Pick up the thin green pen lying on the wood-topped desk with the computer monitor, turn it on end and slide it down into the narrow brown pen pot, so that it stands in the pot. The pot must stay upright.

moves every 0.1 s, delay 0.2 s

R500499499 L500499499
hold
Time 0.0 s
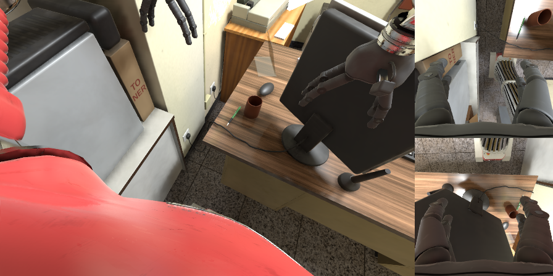C559 R574584322500600500409500542126t518426647i518574647m482574647r482426647e629536262 L471578389500600500591500458126t518574647i518426647m482426647r482574647e404531342

hold
R499498499 L499498499
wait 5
L501499499
L506504499t500496500i500504500m500504500r500496500
L512509499t500493500i500507500m500507500r500492500
L518514499t500490500i500510500m500510500r500490500
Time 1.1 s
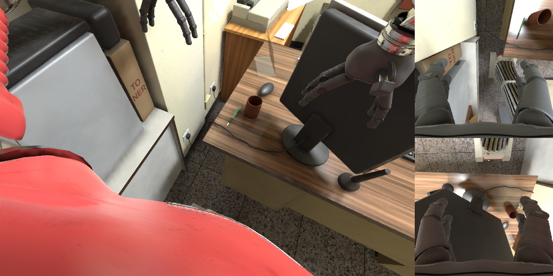C559 R574584322500600500409500542126t518426647i518574647m482574647r482426647e629536262 L471578389500600500591500458126t518574647i518426647m482426647r482574647e405531342

L523518499500501500500t500489500i500511500m500511500r500490500
L526522498t500491500i500511500m500511500r500490500
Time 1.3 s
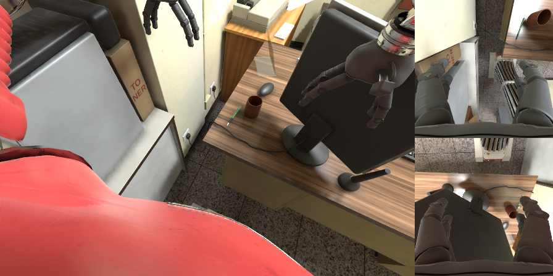C559 R574584322500600500409500542126t518426647i518574647m482574647r482426647e629536262 L474581389500600500591500458121t518569647i518431647m482431647r482568647e408532344

L528525498501501500500t500493500i500511500m500511500r500489500
L528527497t500495500i500511500m500511500r500489500
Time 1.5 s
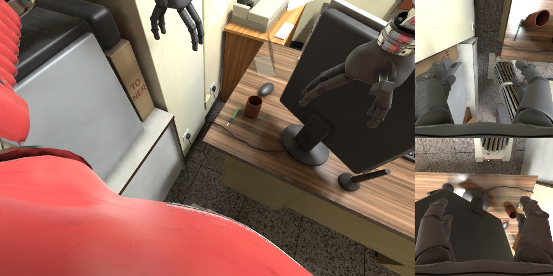C559 R574584322500600500409500542126t518426647i518574647m482574647r482426647e629536262 L480586389500600499590500457107t518562647i518438647m482438647r482562647e412534345

L527527497500501499500t500495500i500511500m500511500r500489500
L527529496500502499500t500494500i500511498m500511498r500489498
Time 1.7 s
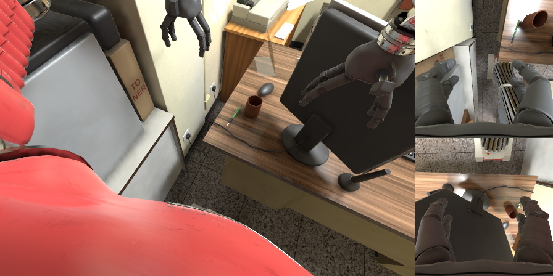C559 R574584322500600500409500542126t518426647i518574647m482574647r482426647e629536262 L487593388499600500590501457094t518557647i518446647m482446647r482554647e417537347

L526529496t500493499i500511493m500511493r500489493
L524530496501501500500t500492500i500511489m500511489r500489490
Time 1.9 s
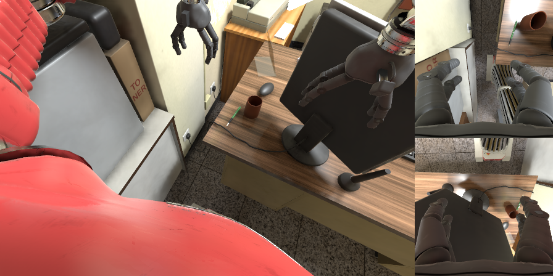C559 R574584322500600500409500542126t518426647i518574647m482574647r482426647e629536262 L492598388500600499590500456087t518554647i518451647m482451647r482549647e421540349

L523530495500502500500t500491498i500511486m500511486r500489487
L522531495t500491495i500506492m500506492r500490490
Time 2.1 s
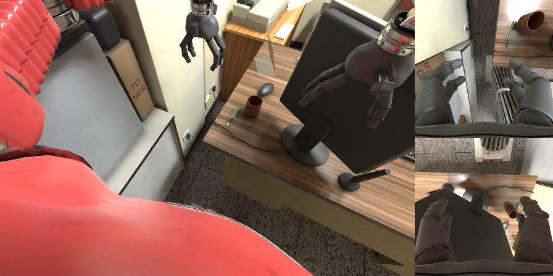C559 R574584322500600500409500542126t518426647i518574647m482574647r482426647e629536262 L498605387500600500589500455074t518550646i518459643m482459643r482541643e426543350

L521532494501502499500t500491491i500504494m500504494r500496493
L520533494501502499500t500491488i500503498m500503498r500497497
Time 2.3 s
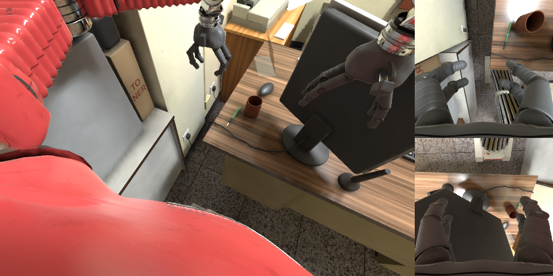C559 R574584322500600500409500542126t518426647i518574647m482574647r482426647e629536262 L504614386499600499589500454059t518542645i518467633m482467633r482532633e431546350

L519534493500502500500t500491489
L517534493500502500500t500493497i500503499m500503499r500495499e518513499
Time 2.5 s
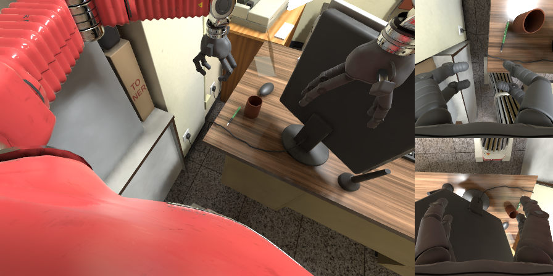C559 R574584322500600500409500542126t518426647i518574647m482574647r482426647e629536261 L507620385500600500588500452054t518538640i518468632m482468632r482531631e435550350

L516535492501503500500t500494502i500512495m500512495r500487496e517515498
L515533492t500503502i500500499m500500499r500500501e517517497
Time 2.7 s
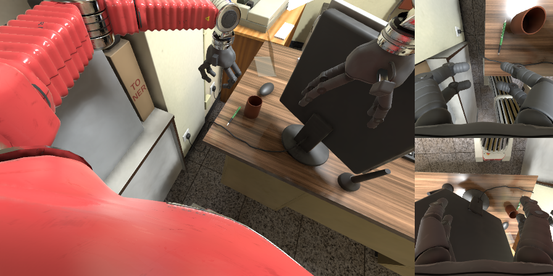C559 R574584322500600500409500542126t518426647i518574647m482574647r482426647e629536262 L512627384500600499587500451046t518532633i518470631m482470631r482530630e440553350

L515535491500502499500t500500496i500498501m500498501r500504501
L515535491500503499500t500500496
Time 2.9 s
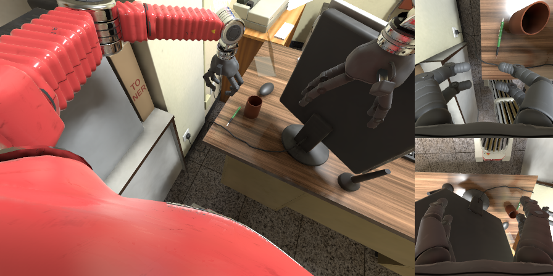C559 R574584322500600500409500542126t518426647i518574647m482574647r482426647e629536261 L515635382499600500586500449038t518529635i518475629m482475629r482523629e443557350

L514535491501503500500t500498496
L512530493501502500500t500499499i500499500m500499500
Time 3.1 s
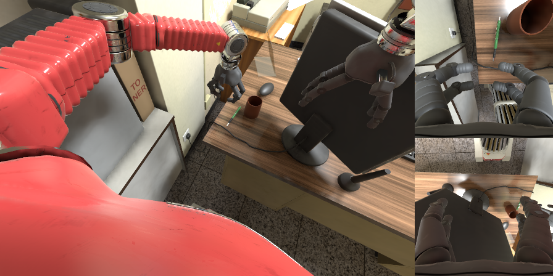C559 R574584322500600500409500542126t518426647i518574647m482574647r482426647e629536262 L519646380500600499585500448043t518530632i518471630m482471630r482529630e448561349

L511525493501502500500
L510518495
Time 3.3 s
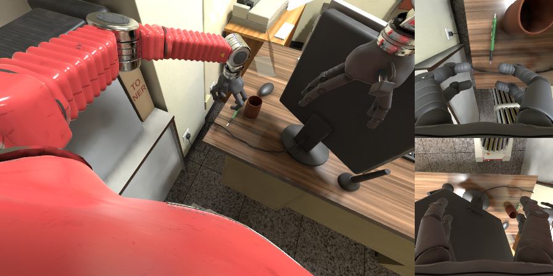C559 R574584322500600500409500542126t518426647i518574647m482574647r482426647e629536261 L521651379500600500584500446043t518530631i518471631m482471631r482530630e452565347

L508511497500501499500
L504505498
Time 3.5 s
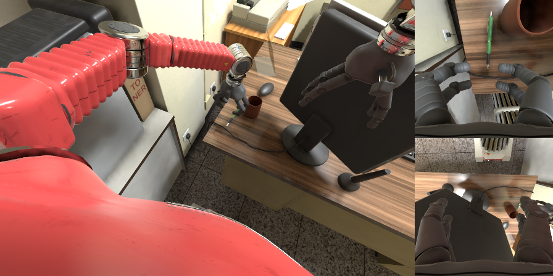C559 R574584322500600500409500542126t518426647i518574647m482574647r482426647e629536261 L524656378499600500584500445043t518530631i518470631m482470631r482530630e455568346

hold
hold
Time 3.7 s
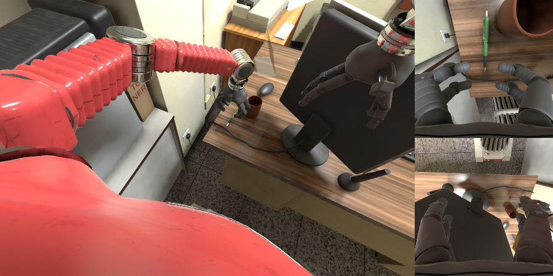C559 R574584322500600500409500542126t518426647i518574647m482574647r482426647e629536261 L526659377500600500583500445043t518530631i518470631m482470631r482530630e456569346

hold
hold
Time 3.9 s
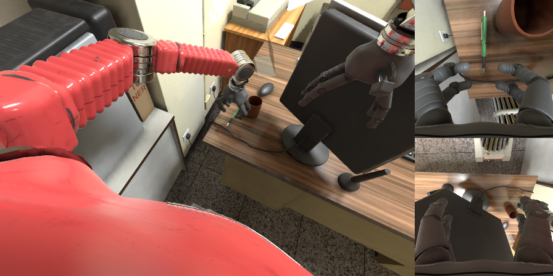C559 R574584322500600500409500542126t518426647i518574647m482574647r482426647e629536261 L526659377500600500583500445043t518530631i518470631m482470631r482530630e456569346

hold
L499497499
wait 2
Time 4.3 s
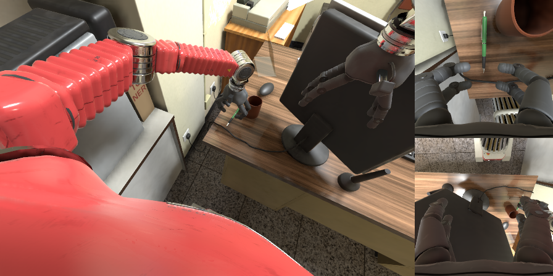C559 R574584322500600500409500542126t518426647i518574647m482574647r482426647e629536261 L526659377500600500583500445043t518530631i518470631m482470631r482530630e456569346

hold
L499508499t500496500i500503500m500503500r500497500
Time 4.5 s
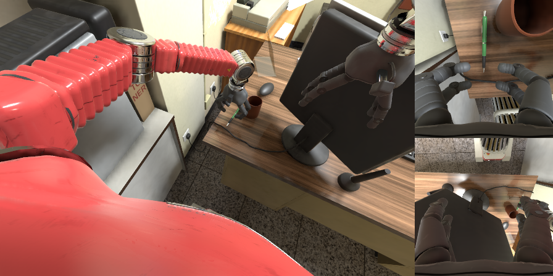C559 R574584322500600500409500542126t518426647i518574647m482574647r482426647e629536262 L525658377500600500583500445043t518530631i518470631m482470631r482530630e456569346

L499519498t500494500i500505500m500505500r500495500
L499526498
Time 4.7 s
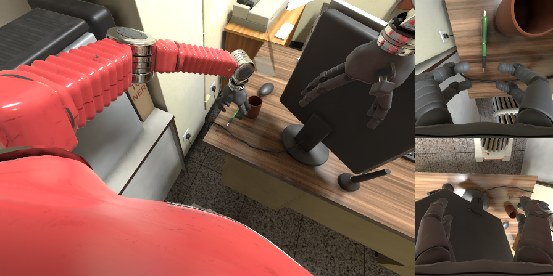C559 R574584322500600500409500542126t518426647i518574647m482574647r482426647e629536261 L525659377500600500583500445043t518529631i518470631m482470631r482530630e456569345

L499529498501500501500i500505500m500505500r500495500
L499524498t500498500i500505500m500505500r500495500
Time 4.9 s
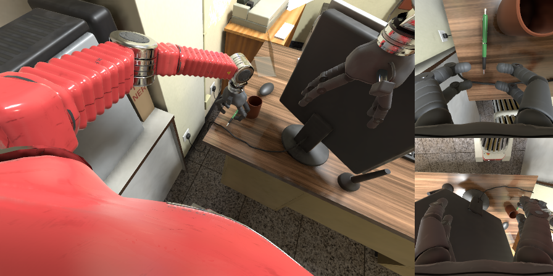C559 R574584322500600500409500542126t518426647i518574647m482574647r482426647e629536262 L525664377500600500583500445036t518525631i518473630m482473630r482527630e458573344

L500519499
L499513500t500498500i500503500m500503500r500497500
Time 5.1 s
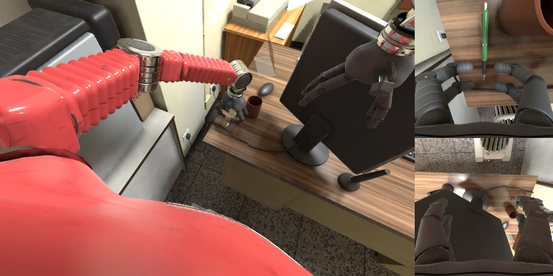C559 R574584322500600500409500542126t518426647i518574647m482574647r482426647e629536261 L525671377499600500583501445032t518524631i518476630m482476630r482524630e461576342

L500509499t500502500i500501500m500501500r500499500
L500504499t500497498i500507497m500507497r500493497
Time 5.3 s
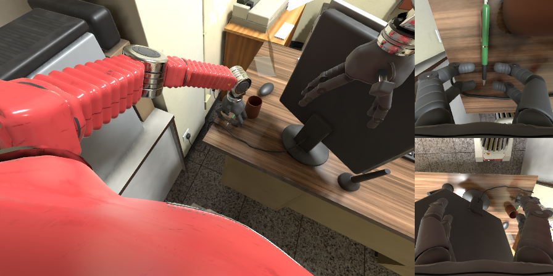C559 R574584322500600500409500542126t518426647i518574647m482574647r482426647e629536262 L525675377499600500583501445028t518523631i518478630m482478630r482522630e462578341

Lt500501500i500501500m500501500r500499500
Lt500499500i500502500m500502500r500499500
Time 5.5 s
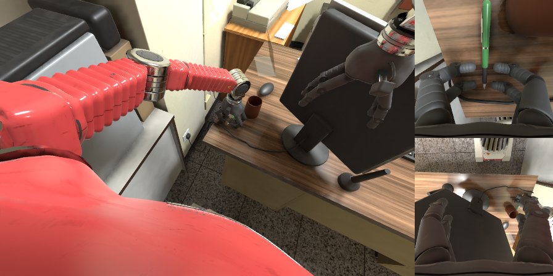C559 R574584322500600500409500542126t518426647i518574647m482574647r482426647e629536262 L525676377499600500583501445027t518522630i518479630m482479630r482521630e463578340

Lt500499502i500497502m500497502r500503502
hold
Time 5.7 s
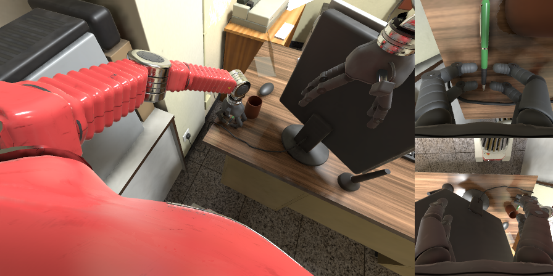C559 R574584322500600500409500542126t518426647i518574647m482574647r482426647e629536262 L525677377499600500583501445023t518522629i518482630m482482630r482518629e463578340

L499501500i500497501m500497501
L499503500r500502501
Lm500498501r500502501
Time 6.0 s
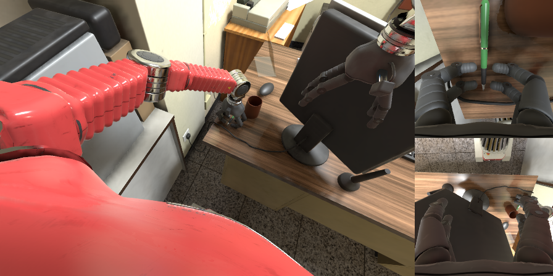C559 R574584322500600500409500542126t518426647i518574647m482574647r482426647e629536262 L525676377500600501583501445024t518520630i518480630m482481630r482519630e463578340

L498503500i500498501m500498501r500503501
hold
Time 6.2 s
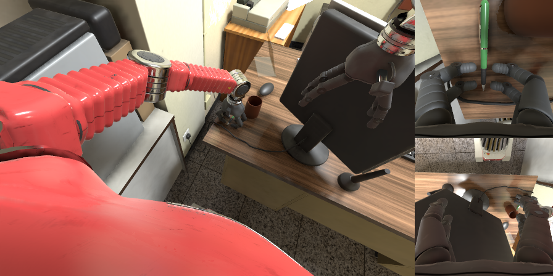C559 R574584322500600500409500542126t518426647i518574647m482574647r482426647e629536262 L525676377500600501583500445024t518520630i518480630m482480630r482520630e463578340

Lm500497501r500503502
Lt500498501i500500501m500500501r500500501
L498501500t500495501i500504501m500504501r500496501
L498500500
Lt500496500i500505500m500505500r500495500
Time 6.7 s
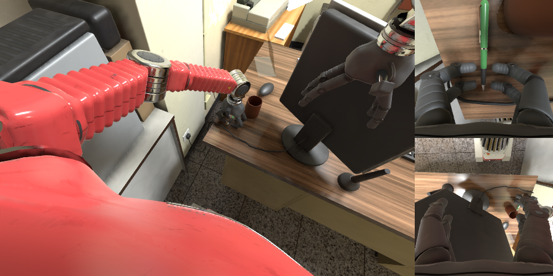C559 R574584322500600500409500542126t518426647i518574647m482574647r482426647e629536262 L526676377500600501583500445023t518519630i518480630m482480630r482520630e463578341

Lt500497500i500505500m500505500r500495500
L499500499i500505500m500505500r500495500
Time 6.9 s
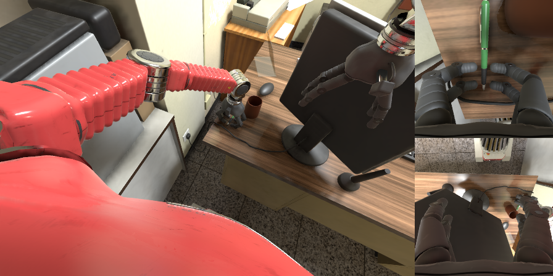C559 R574584322500600500409500542126t518426647i518574647m482574647r482426647e629536262 L525676377500600501583501445016t518515631i518483631m482483631r482517630e463578340

Lt500498500i500505500m500505500r500495500
Lt500497500i500505500m500505500r500495500
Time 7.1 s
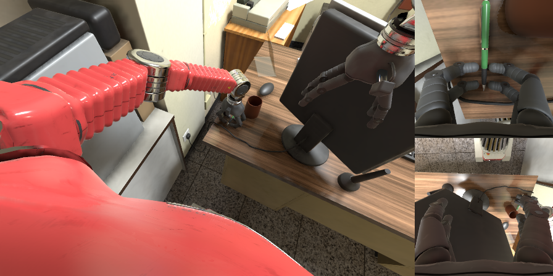C559 R574584322500600500409500542126t518426647i518574647m482574647r482426647e629536262 L525676377500600501583501445011t518514630i518486631m482486630r482514630e463578340

Lt500497500i500505500m500505500r500495500
Lt500501500i500500501m500505500r500495500
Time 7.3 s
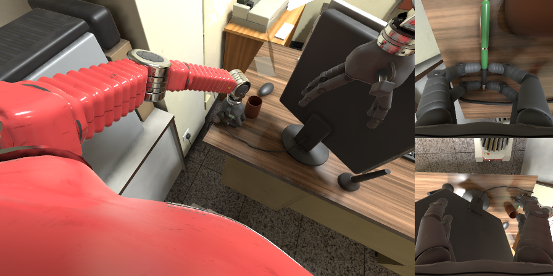C559 R574584322500600500409500542126t518426647i518574647m482574647r482426647e629536262 L525676377499600501583501445008t518513630i518489631m482489630r482511630e463578340

Lt500500499i500503498m500502498r500498498
Lt500498498i500505497m500504497r500496497
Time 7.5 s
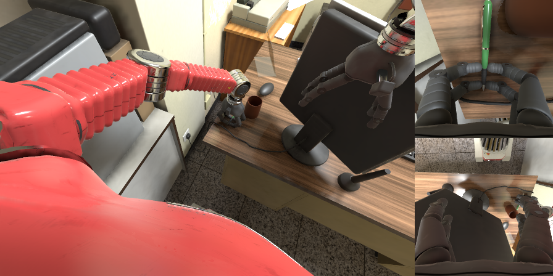C559 R574584322500600500409500542126t518426647i518574647m482574647r482426647e629536262 L525676377499600501583501445006t518512631i518489631m482490631r482510631e463578340

hold
Li500504498
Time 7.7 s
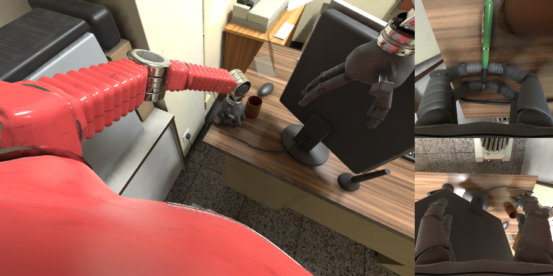C559 R574584322500600500409500542126t518426647i518574647m482574647r482426647e629536262 L525676377499600501583501445007t518513630i518490631m482490631r482510630e463578340

hold
L499496499
L499492499
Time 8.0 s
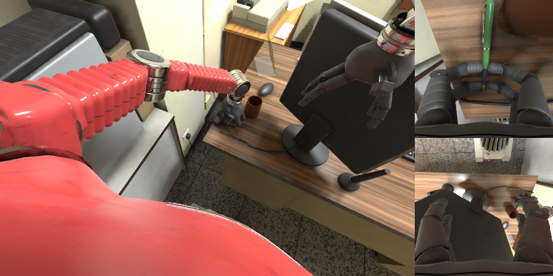C559 R574584322500600500409500542126t518426647i518574647m482574647r482426647e629536262 L525677377499600501583501445005t518512630i518491630m482490630r482510630e463578340

L500488500i500503499m500503499r500497499
L500487500t500499500i500502499m500502499r500498499
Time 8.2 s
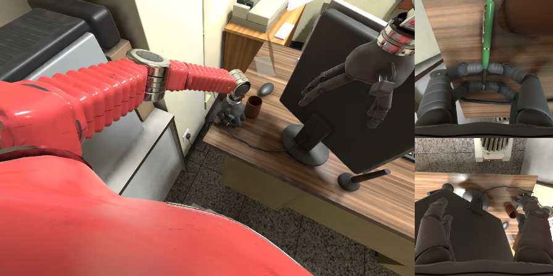C559 R574584322500600500409500542126t518426647i518574647m482574647r482426647e629536261 L525675377499600500583501445005t518512630i518491630m482490630r482510630e462577341

L500484500
L500482499
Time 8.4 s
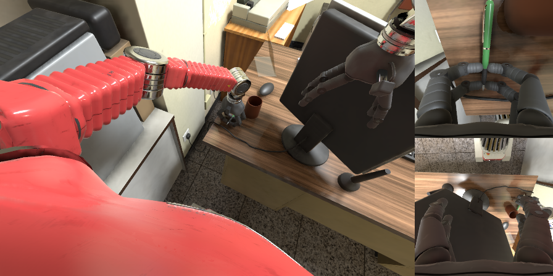C559 R574584322500600500409500542126t518426647i518574647m482574647r482426647e629536262 L525673377499600501583501445006t518512630i518490630m482490630r482510630e461576342

L500482499
L500483499
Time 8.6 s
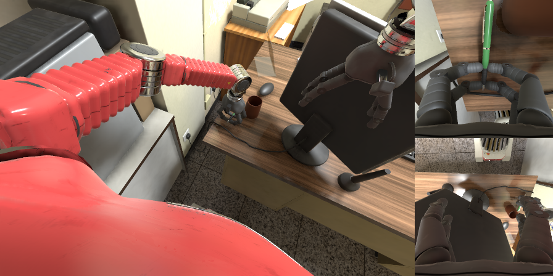C559 R574584322500600500409500542126t518426647i518574647m482574647r482426647e629536261 L525669377499600501583501445006t518513630i518490630m482490630r482510630e459574343

L500489499
hold
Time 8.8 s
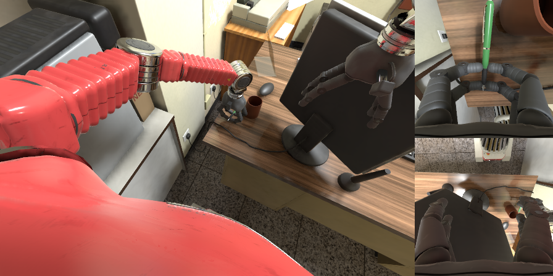C559 R574584322500600500409500542126t518426647i518574647m482574647r482426647e629536261 L525666377499600501583501445006t518513630i518490630m482490630r482510630e458572344

hold
hold
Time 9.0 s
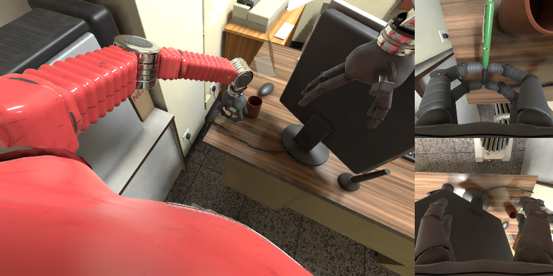C559 R574584322500600500409500542126t518426647i518574647m482574647r482426647e629536261 L525665377499600501583501445006t518513630i518490630m482490630r482510630e458572344

hold
L499492496500495500500
L498485493499490500500
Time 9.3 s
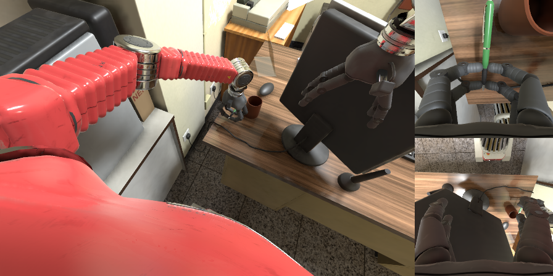C559 R574584322500600500409500542126t518426647i518574647m482574647r482426647e629536261 L525665377499600500584501446006t518513630i518490630m482490630r482510630e458572344

L500480492498485501500
L501479492495482502500
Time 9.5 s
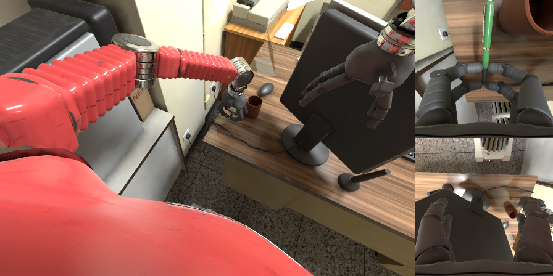C559 R574584322500600500409500542126t518426647i518574647m482574647r482426647e629536261 L525662375499600500587501451006t518513630i518490630m482490630r482510630e456571345

L504477494492480502500
L506477497489478503500
